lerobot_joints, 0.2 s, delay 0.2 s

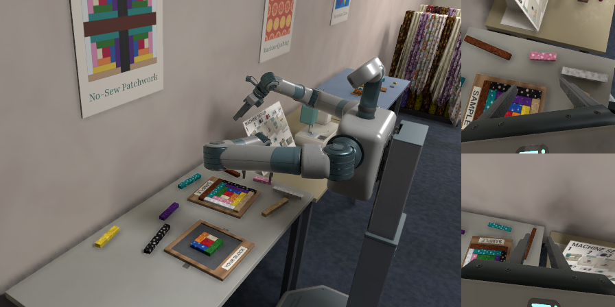R joints 77 43 -60 114 -123 97 60, 695 -239 313, 57 0 -82, -1 -100 0, 45. L joints 82 16 -102 115 -118 60 36, 500 -98 90, 15 -37 -92, -93 -36 0, 114. Torso joints 744. Base. Camera -167 1520 1106, 40 -79 -46, -87 -48 7
{"right_j1.pos": 76.8, "right_j2.pos": 43.4, "right_j3.pos": -60.3, "right_j4.pos": 114.1, "right_j5.pos": -123.2, "right_j6.pos": 96.9, "right_j7.pos": 59.9, "right_grip.pos": 35, "left_j1.pos": 82.0, "left_j2.pos": 16.4, "left_j3.pos": -102.4, "left_j4.pos": 114.7, "left_j5.pos": -117.6, "left_j6.pos": 60.4, "left_j7.pos": 36.0, "left_grip.pos": 89, "t1.pos": 744.1, "forward.pos": 0.0, "left.pos": 0.0, "turn_left.pos": 0.0}

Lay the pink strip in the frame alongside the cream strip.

{"right_j1.pos": 76.7, "right_j2.pos": 43.4, "right_j3.pos": -60.3, "right_j4.pos": 114.1, "right_j5.pos": -123.2, "right_j6.pos": 96.9, "right_j7.pos": 59.9, "right_grip.pos": 35, "left_j1.pos": 80.9, "left_j2.pos": 3.6, "left_j3.pos": -102.3, "left_j4.pos": 98.4, "left_j5.pos": -109.8, "left_j6.pos": 56.0, "left_j7.pos": 19.8, "left_grip.pos": 89, "t1.pos": 744.6, "forward.pos": 0.1, "left.pos": 0.0, "turn_left.pos": 0.0}
